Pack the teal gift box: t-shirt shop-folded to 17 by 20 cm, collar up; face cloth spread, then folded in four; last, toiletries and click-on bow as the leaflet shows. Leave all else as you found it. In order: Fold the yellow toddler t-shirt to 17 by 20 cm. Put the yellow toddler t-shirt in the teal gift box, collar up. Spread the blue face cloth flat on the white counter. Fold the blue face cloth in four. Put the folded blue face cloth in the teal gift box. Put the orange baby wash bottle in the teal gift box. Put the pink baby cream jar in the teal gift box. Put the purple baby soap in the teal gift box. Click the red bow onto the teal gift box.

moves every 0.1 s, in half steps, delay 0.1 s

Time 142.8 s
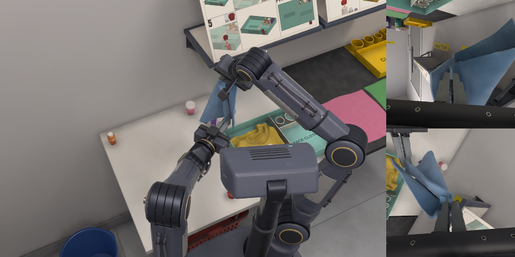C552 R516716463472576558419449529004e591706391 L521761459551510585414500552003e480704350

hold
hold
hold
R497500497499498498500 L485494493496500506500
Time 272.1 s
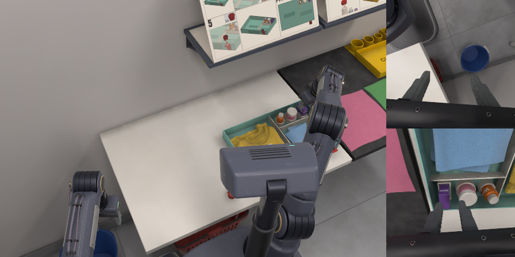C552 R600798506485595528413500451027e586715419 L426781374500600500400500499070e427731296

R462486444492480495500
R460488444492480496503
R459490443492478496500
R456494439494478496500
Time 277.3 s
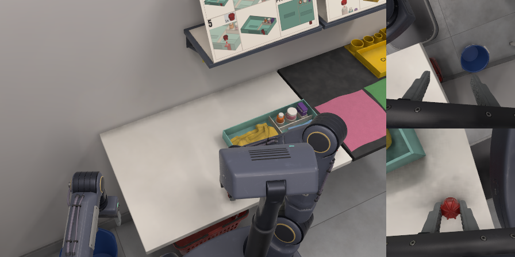C552 R526819419500600501515500401029e579706401 L426781374500600500400500499070e427730296

hold
hold
R502500499
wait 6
R503502501
hold
hold
R503484501
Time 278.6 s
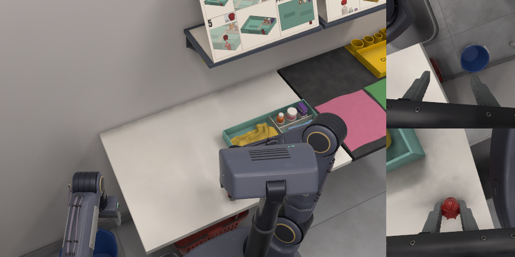C552 R526819419500600500515500401029e579706401 L426781374500600500400500499070e427730296

R504466500
R506460500
R507460502
R510460505
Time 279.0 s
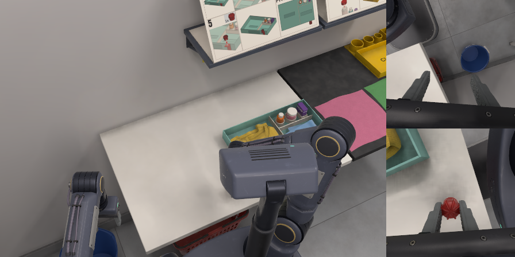C552 R526812419500600501515501401029e584706398 L426781374500600500400500499070e427730296

R520460508
R529460510
R539460513
R545468517
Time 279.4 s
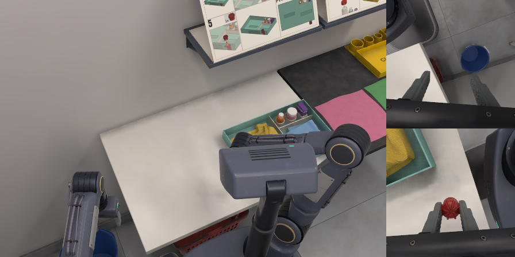C552 R531804421500600500515500401029e592707392 L426781374500600500400500499070e427730296

R548476520
R553486523
R560494525
R569496530
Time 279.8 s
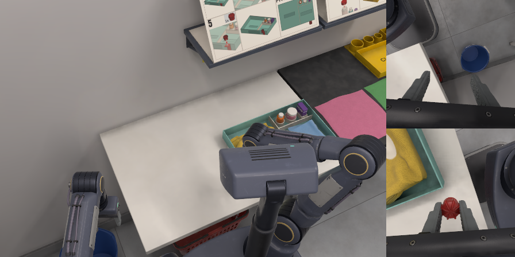C552 R542799426500600500515500401029e600709385 L426781374500600500400500499070e427730296

R579496535
R587496540
R593496542
R598496545
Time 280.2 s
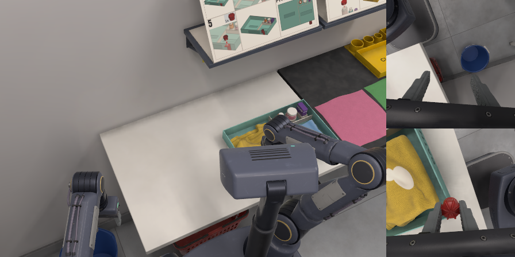C552 R560798434500600500515500401029e605710378 L426781374500600500400500499070e427730296

R598498545
R598498545
R595498544
R590498541
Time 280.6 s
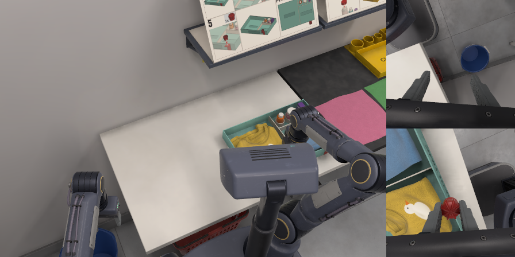C552 R581798444500600500515500401029e605710375 L426781374500600500400500499070e427730296

R585498539
R575498536
R568500532
R559500527
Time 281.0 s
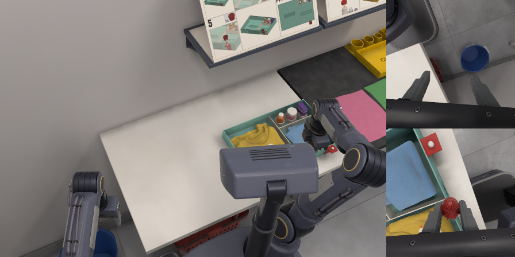C552 R599798452500600500515500401029e601709379 L426781374500600500400500499070e427730296

R551502524
R546504521
R544506520
R541508519
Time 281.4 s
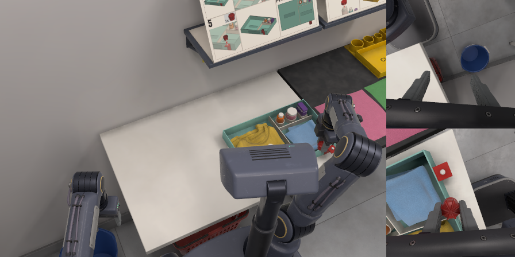C552 R610799457500600500515500401029e596707386 L426781374500600500400500499070e427730296

R538510516
R533510513
R527508509
R517506504
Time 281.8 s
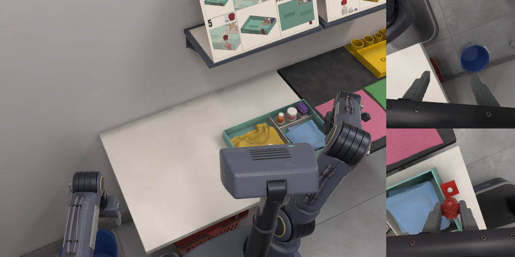C552 R618801461500600500515500401029e592707395 L426781374500600500400500499070e427730296

hold
hold
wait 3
R497498499
hold
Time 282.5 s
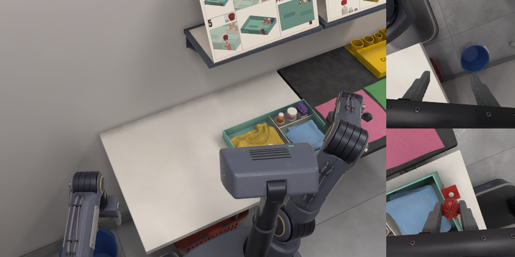C552 R619801461500600500515500401029e591708397 L426781374500600500400500499070e427730296

R499498498
hold
hold
R506502498
R510504498
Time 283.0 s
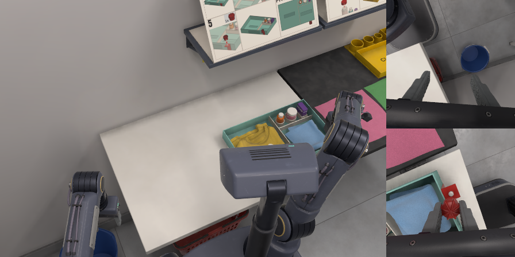C552 R619801461500600500515500401029e592707396 L426781374500600500400500499070e427730296

R511506500
R510506498
R510506498
R510506498
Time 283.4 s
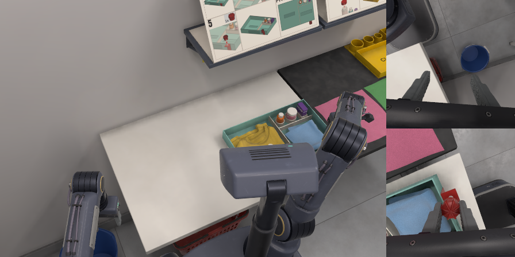C552 R621803461500600500515500401029e591708398 L426781374500600500400500499070e427730296

R508504499
R504504499
R499504498
R499506498
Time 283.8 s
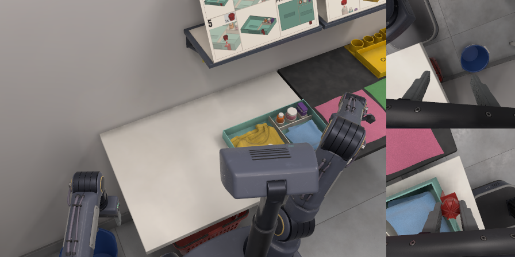C552 R622804461500600500515500401029e591708400 L426781374500600500400500499070e427730296

hold
R500504500
R500504500
R501504497
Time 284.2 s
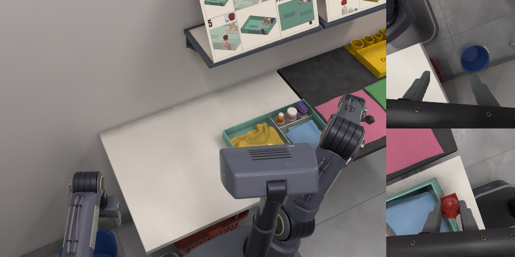C552 R622805461500600500515500401029e590708401 L426781374500600500400500499070e427730296

R501504497
R502504499
R500504500
R500504500
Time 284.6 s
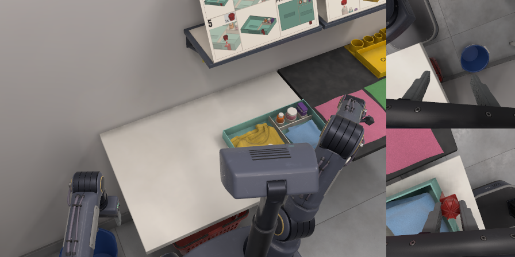C552 R622806461500600500515500401029e590708401 L426781374500600500400500499070e427730296

hold
hold
R501504497
hold
R501506497
hold
R499508498
hold
R499510498
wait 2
R501512497
R501514497
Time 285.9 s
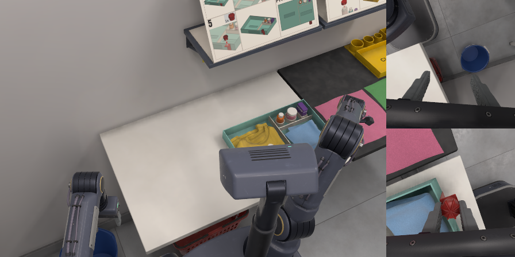C552 R622806461501600501515501401029e590708402 L426781374500600500400500499070e427730296

hold
R502514499
hold
hold
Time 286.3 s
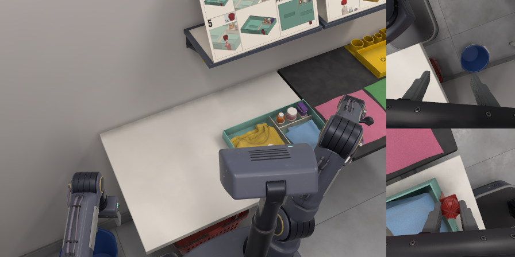C552 R622807461500600500515500401029e590708402 L426781374500600500400500499070e427730296

R502516499
R502518499
R502520499
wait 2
R500516500
R500510500
R500504500
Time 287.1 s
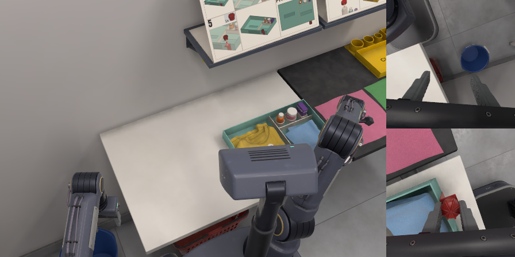C552 R622807461501600501515500401029e590709402 L426781374500600500400500499070e427730296

R500498500
R500496500
hold
R499494498
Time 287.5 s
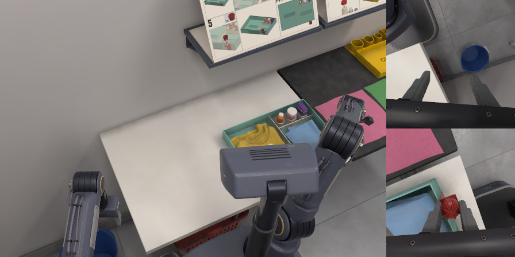C552 R622807461501600500515500401029e590708401 L426781374500600500400500499070e427731296

R499494498
R500494500
hold
hold
